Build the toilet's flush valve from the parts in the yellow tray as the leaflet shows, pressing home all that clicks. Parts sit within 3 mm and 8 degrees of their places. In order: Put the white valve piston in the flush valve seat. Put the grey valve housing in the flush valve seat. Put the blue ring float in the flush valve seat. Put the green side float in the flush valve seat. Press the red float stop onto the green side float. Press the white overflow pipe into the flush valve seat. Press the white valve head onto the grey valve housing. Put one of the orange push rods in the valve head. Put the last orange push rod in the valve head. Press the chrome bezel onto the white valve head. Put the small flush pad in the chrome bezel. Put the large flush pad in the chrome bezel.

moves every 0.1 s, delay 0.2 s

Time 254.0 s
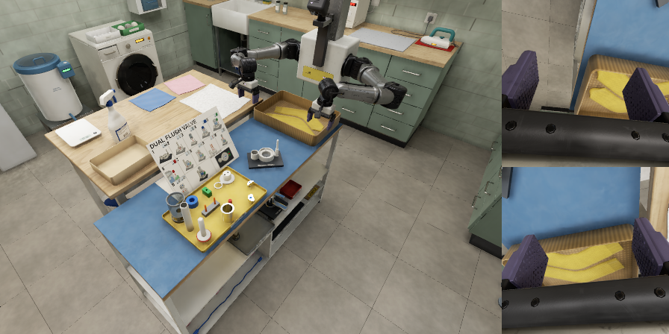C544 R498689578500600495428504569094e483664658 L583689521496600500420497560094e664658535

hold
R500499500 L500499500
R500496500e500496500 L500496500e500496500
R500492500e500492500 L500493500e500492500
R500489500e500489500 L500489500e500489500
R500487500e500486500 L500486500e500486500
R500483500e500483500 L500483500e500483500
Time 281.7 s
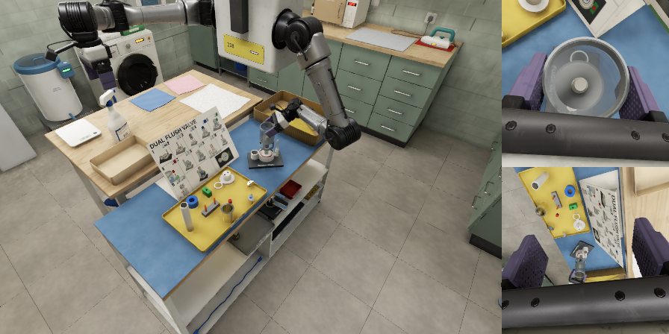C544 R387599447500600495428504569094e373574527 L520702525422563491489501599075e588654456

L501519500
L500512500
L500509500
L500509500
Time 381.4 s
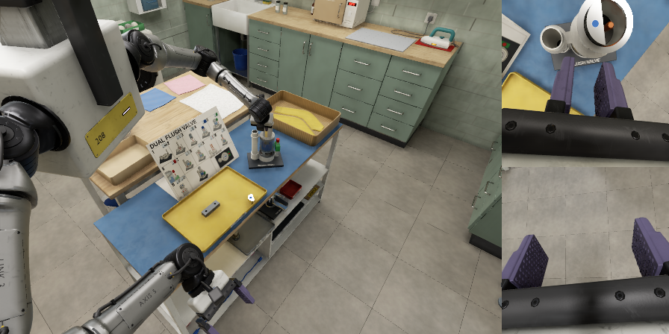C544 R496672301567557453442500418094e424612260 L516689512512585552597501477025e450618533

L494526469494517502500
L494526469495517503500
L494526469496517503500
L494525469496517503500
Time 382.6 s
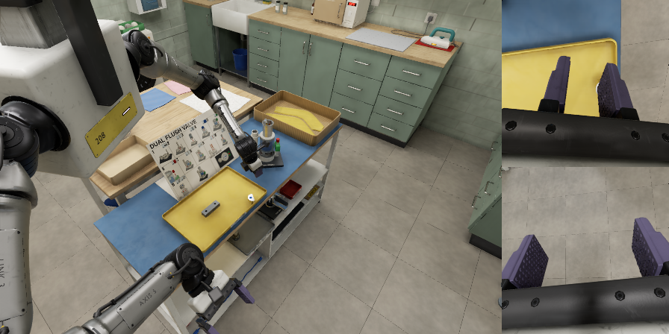C544 R496672301567557453442500418094e424612260 L509723471526595517552501414037e452637519

L493524471498517505500
L493522473498515504504
L494518478498512503500
L496513485498509503500
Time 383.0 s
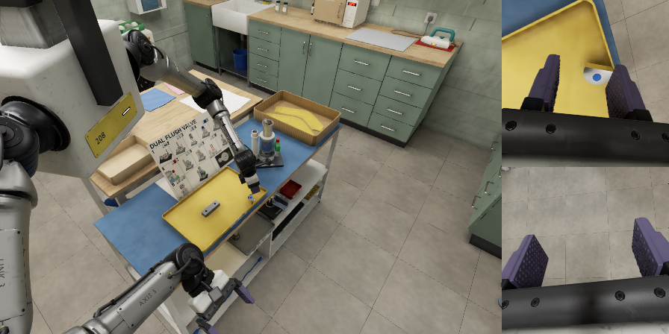C544 R496672301567557453442500418094e424612260 L506734458521597507528501404056e455643510

L499506493
L500501498500501500500
hold
hold
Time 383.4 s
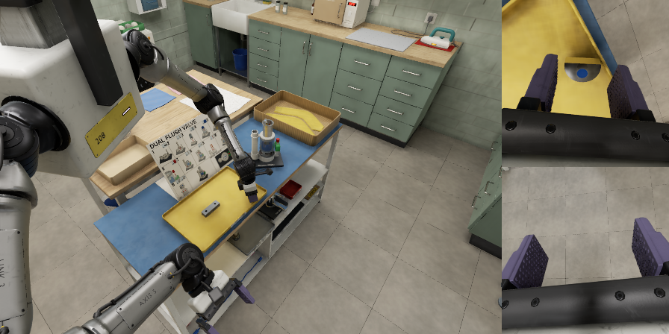C544 R496672301567557453442500418094e424612260 L505739452519598503518500402056e457646505

L500507501
L500514502500499500500
L499514501
L499510500
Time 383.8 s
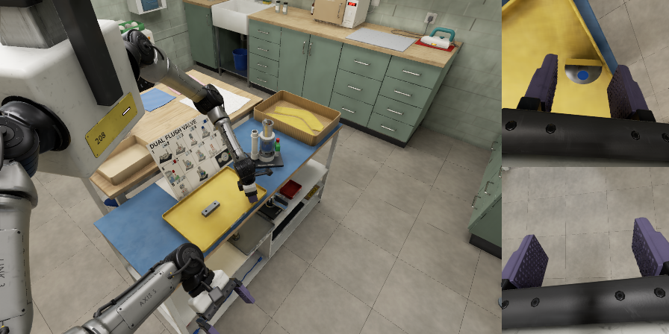C544 R496672301567557453442500418094e424612260 L504741453519598503518500402056e457647504

L500506500
hold
hold
L500499500500500500483
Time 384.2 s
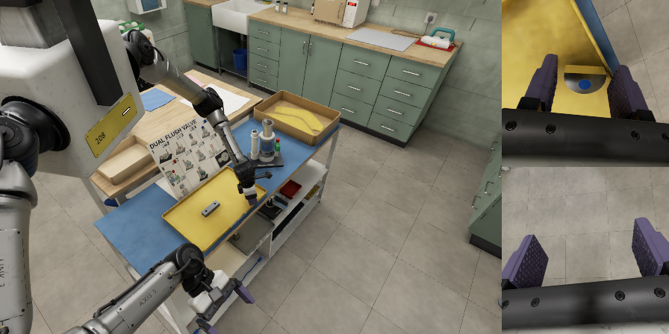C544 R496672301567557453442500418094e424612260 L504745453519598503518500402056e456649502

hold
hold
hold
hold
hold
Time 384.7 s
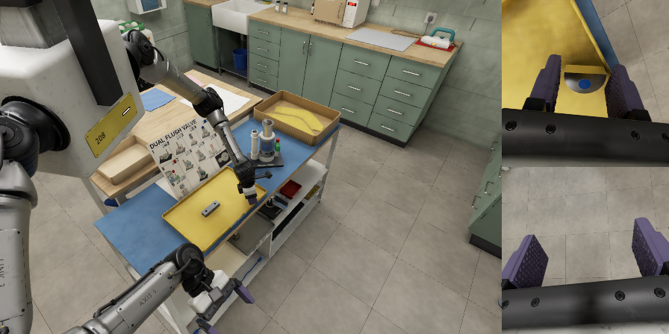C544 R496672301567557453442500418094e424612260 L504745453519598503518500402045e456648502

L500499500
L500491500500500500497
L500480501
L501466503500498500500
L502456505500495500500
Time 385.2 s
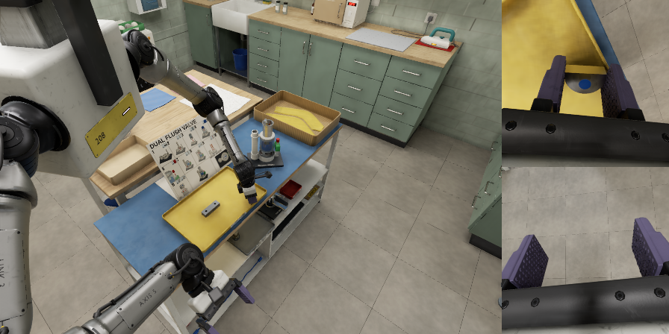C544 R496672301567557453442500418094e424612260 L504743453519598503518500402041e456648503

L503453510500489500500
L504457514500484501500
L504466516500482501500
L504475517500481500500
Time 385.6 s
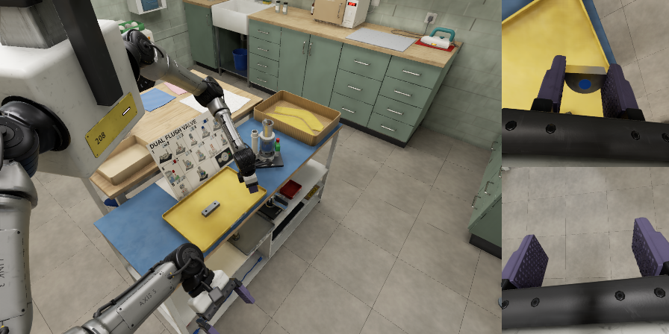C544 R496672301567557453442500418094e424612260 L505725455519598505527500404041e457640512

L504482517500480500500
L504487517500480500500
L505489517500481500500
L504490517500481501500
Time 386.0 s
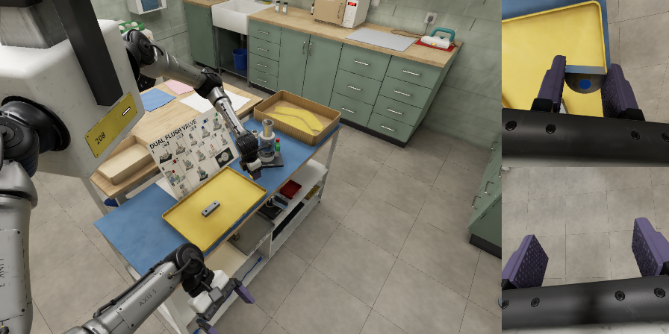C544 R496672301567557453442500418094e424612260 L507713462516598510553500415041e456635519

L504490517500481500500
L504490517500481500500
L504490517500481500500
L504490517501481500500
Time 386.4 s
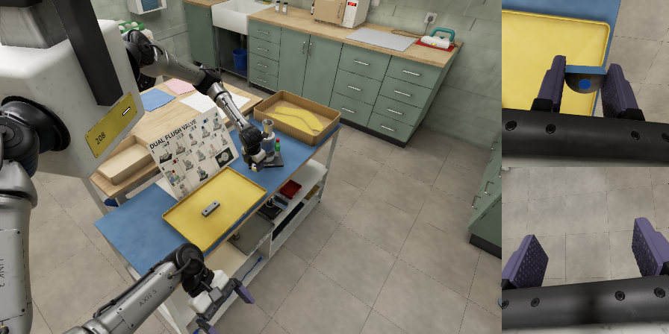C544 R496672301567557453442500418094e424612260 L508708470513598514575500434041e454632522

L505490517500481500500
L504490517500481500500
L504490516500481500500
L504490516500482500500
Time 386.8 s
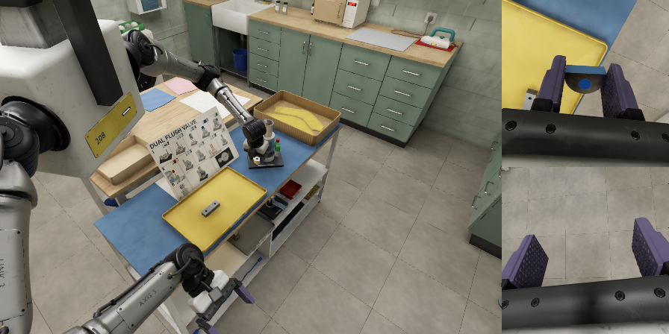C544 R496672301567557453442500418094e424612260 L510704477508598517591500459041e453630524

L504490517500482500500
L504489517500481501500
L505489517500481501500
L505490516500481500500
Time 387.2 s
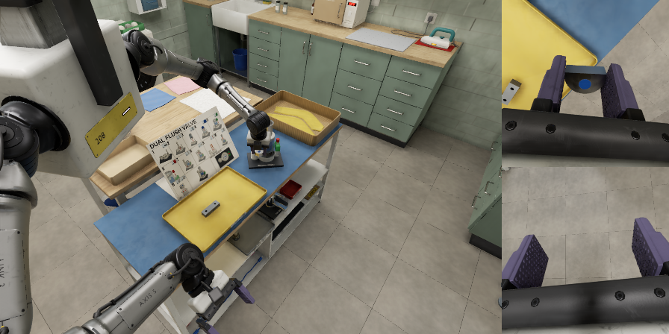C544 R496672301567557453442500418094e424612260 L512700485503598519599499486041e452627527

L504490516501481500500
L503490516500481500500
L504490516500481500500
L504490517500481500500
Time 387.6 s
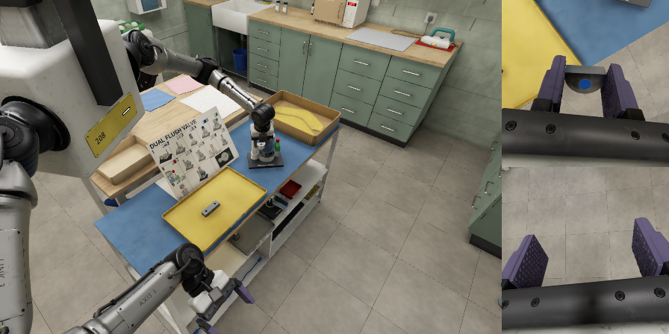C544 R496672301567557453442500418094e424612260 L514695492497598519599500516041e452625529

L504490516500481500500
L504490516500481500500
L504490516500481500500
L504490516500481500500
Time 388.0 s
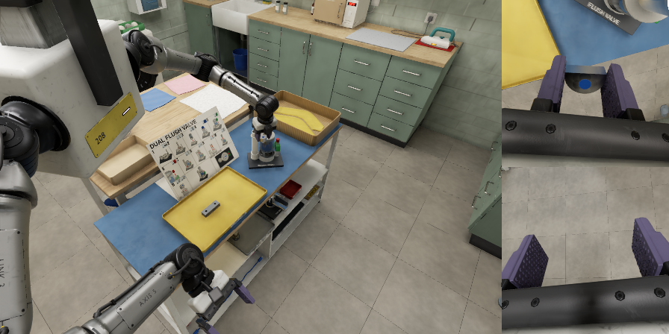C544 R496672301567557453442500418094e424612260 L515690499492598517590500544041e451622530

L504490516500481500500
L504490516500481500500
L505490516500481500500
L505490516500481500500
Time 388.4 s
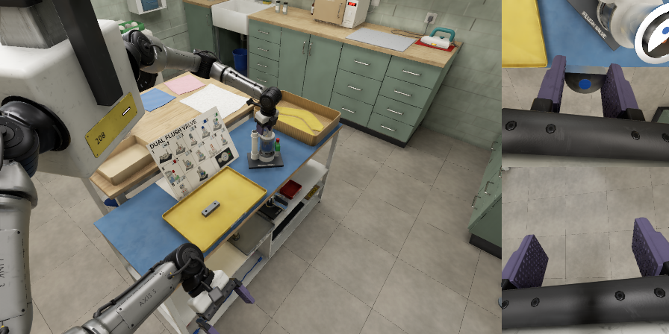C544 R496672301567557453442500418094e424612260 L517686506487598514574500568041e451620532

L505489516501481500500
L504489516501482500500
L504490516500481500500
L504490515500481500500
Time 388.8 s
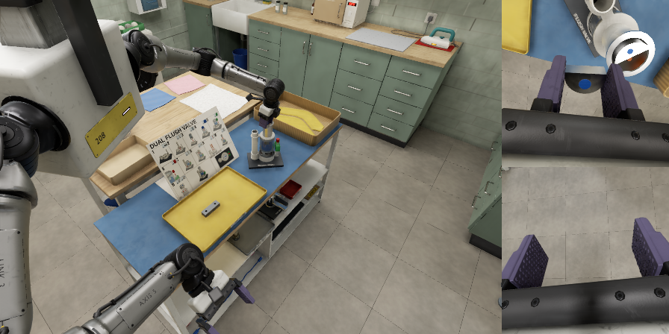C544 R496672301567557453442500418094e424612260 L519681513484598510551500586041e451618533

L505490515500481500500
L505492515500481500500
L504499515500482500500
L503508513500484500500
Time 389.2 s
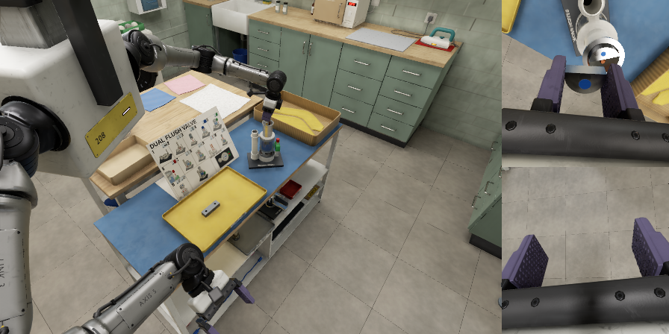C544 R496672301567557453442500418094e424612260 L521677520481598505524500597041e451616534

L503516508500490500500
L502518504500496500500
L500512501
hold
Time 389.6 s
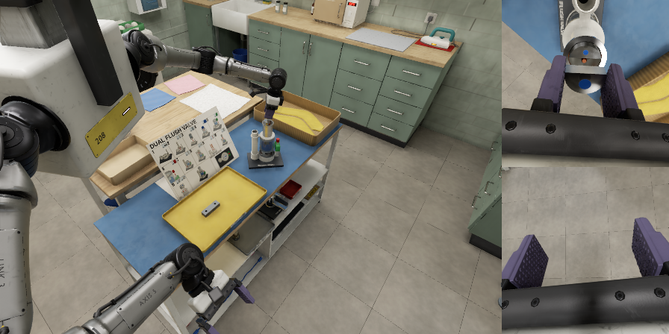C544 R496672301567557453442500418094e424612260 L522680526481598500501500600041e452618533

hold
hold
L501504500500499499500
L501507500
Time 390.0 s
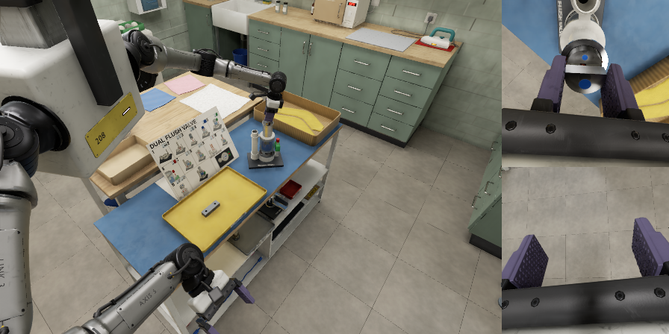C544 R496672301567557453442500418094e424612260 L522683526481598500500500600041e452619532

L501508499
L500508500
L500508500
L500508500
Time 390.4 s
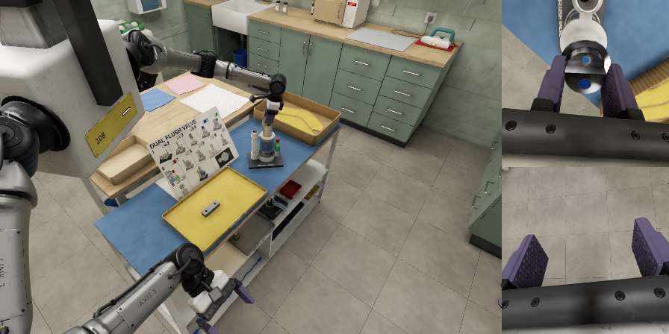C544 R496672301567557453442500418094e424612260 L523686526481598500499500600041e452620531

hold
hold
L499496500
L499490500
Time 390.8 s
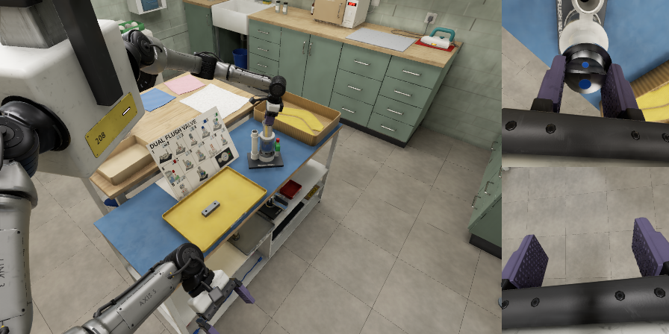C544 R496672301567557453442500418094e424612260 L523688526481598500499500600041e452622530

L500487501
L501489501
L500494500
hold
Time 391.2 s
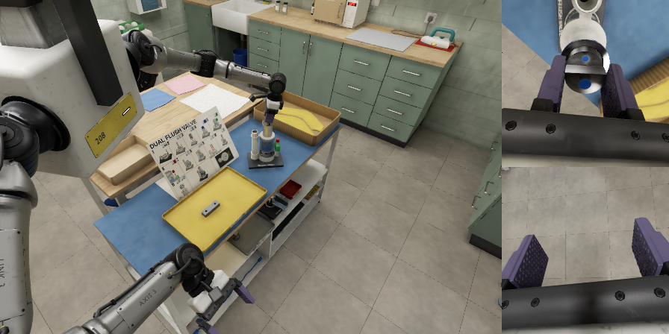C544 R496672301567557453442500418094e424612260 L523684526482598500499500600041e452620531

hold
hold
L500503500
L500507500500500499500
L500509499
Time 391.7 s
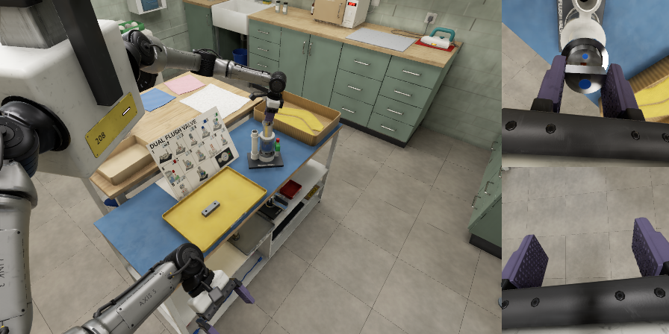C544 R496672301567557453442500418094e424612260 L523683526482598500499500600041e452619532

L500509500
L500508500
L500507500
hold
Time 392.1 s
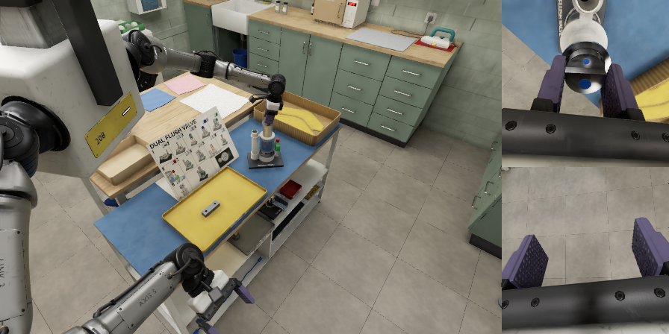C544 R496672301567557453442500418094e424612260 L523686526482598500500500600041e452621531

hold
L499502500
hold
L499501500
L499496500
L499490500
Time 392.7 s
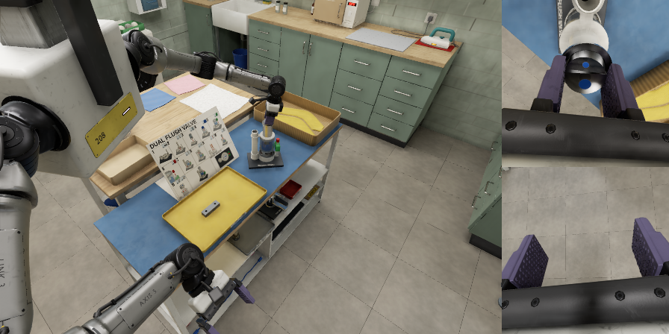C544 R496672301567557453442500418094e424612260 L523688526482598500499500600041e452622530

L500487501
L501488501
hold
L500498499
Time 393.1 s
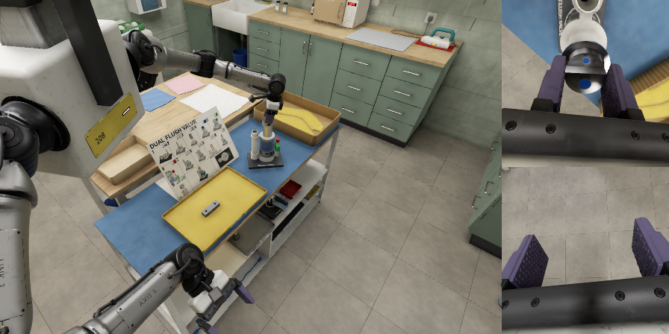C544 R496672301567557453442500418094e424612260 L522684526482598500499500600041e451620532

hold
hold
L500505501
L499509501500500501500
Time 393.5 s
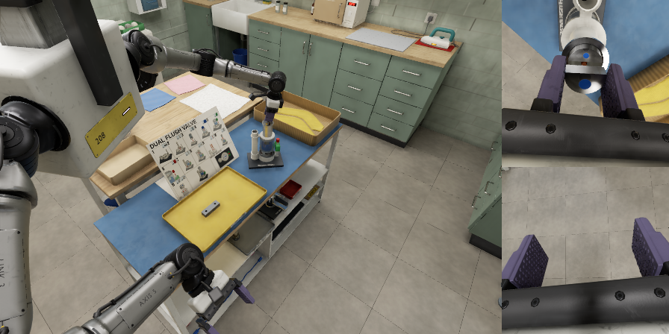C544 R496672301567557453442500418094e424612260 L523682525482598500499500600041e451619532

L499509500
L500508500
L500508500
L500508500
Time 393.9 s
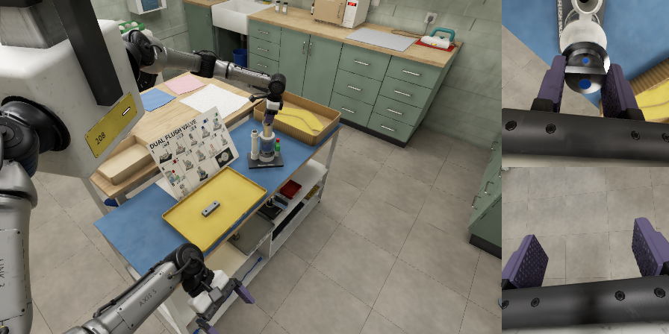C544 R496672301567557453442500418094e424612260 L522685526481598500499500600041e452621531

hold
L499503500
hold
hold
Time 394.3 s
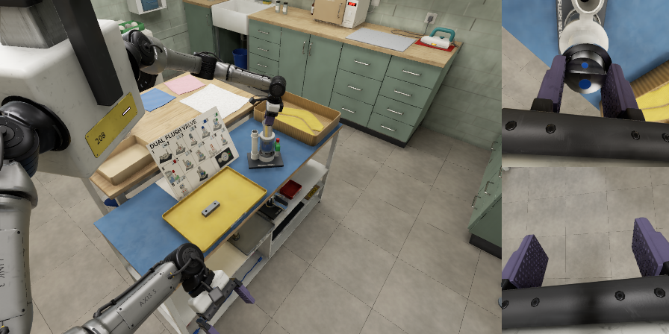C544 R496672301567557453442500418094e424612260 L523688526482598500500500600041e452622530

L499496500
L499490500
L500487501
L500489501
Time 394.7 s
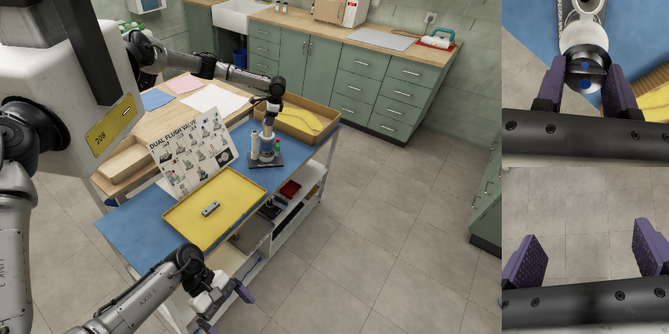C544 R496672301567557453442500418094e424612260 L522687526481598500499500600041e452621530

L500494500
hold
hold
L500504500
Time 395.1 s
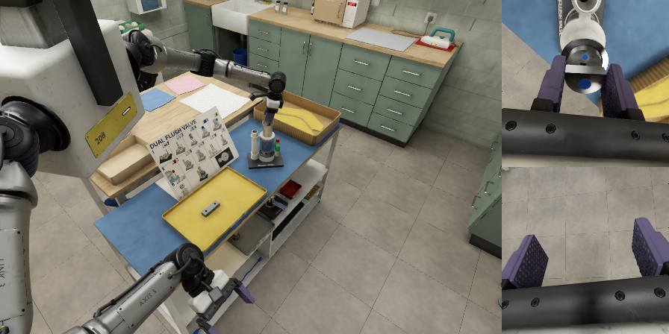C544 R496672301567557453442500418094e424612260 L522683526482598500499500600041e451619532

L500507500500500499500
L500509499
L500508500
L501508500
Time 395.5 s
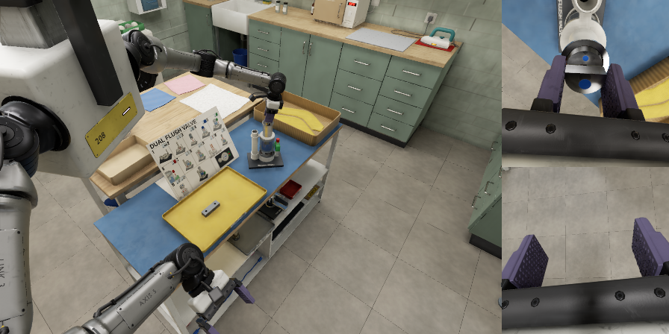C544 R496672301567557453442500418094e424612260 L522684526482598500499500600041e451620532

L500507500
L500504499
hold
hold
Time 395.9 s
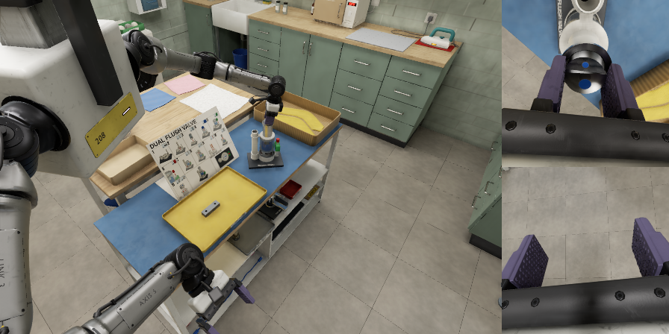C544 R496672301567557453442500418094e424612260 L523687526482598500500500600041e452622530

L499496500
L499490500
L500487500
L500489500
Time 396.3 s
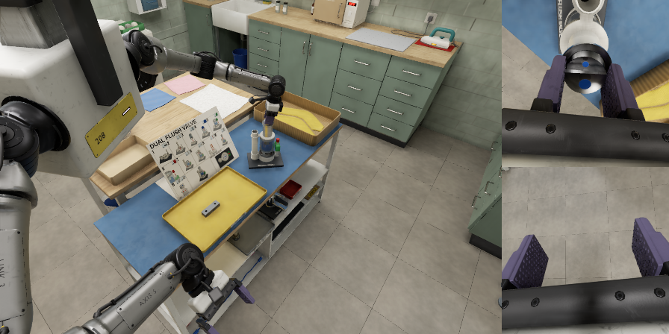C544 R496672301567557453442500418094e424612260 L522686525482598500499500600041e452621531

L500493500
hold
hold
hold
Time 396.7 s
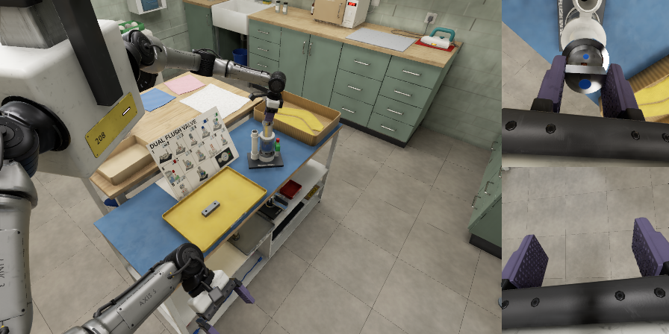C544 R496672301567557453442500418094e424612260 L522682526482598500500500600041e451619532

L500504500500499500500
L500507500500498501500
L500509500
L500509500
L500509500
